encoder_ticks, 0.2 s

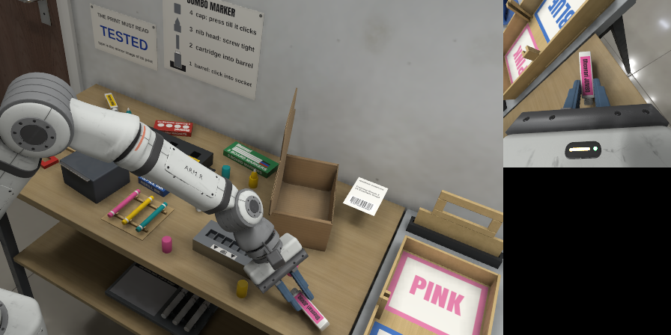R joints 64 29 102 -62 26 -54, 265 -626 42, -11 -66 -74, -70 59 -41, 21. Torso joints 303. Base. Camera -328 -614 819, 77 15 -63, 26 -96 9
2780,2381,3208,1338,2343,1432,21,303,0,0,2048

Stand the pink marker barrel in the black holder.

2781,2340,3178,1453,2381,1302,0,303,0,0,2048
